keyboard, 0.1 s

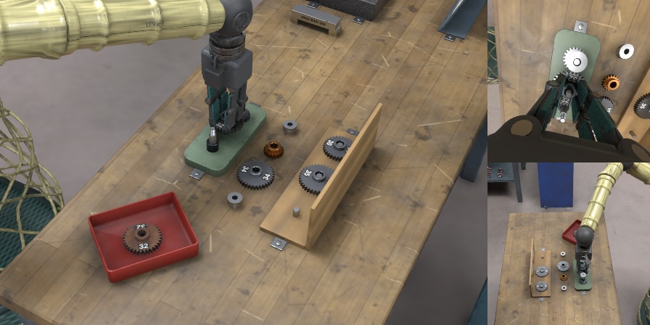R -12 968 1069, 0 100 -1, 83 0 -56, 23. Base. Camera 1042, 2 72 69, 100 -2 0

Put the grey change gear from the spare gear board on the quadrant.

> f2 x23
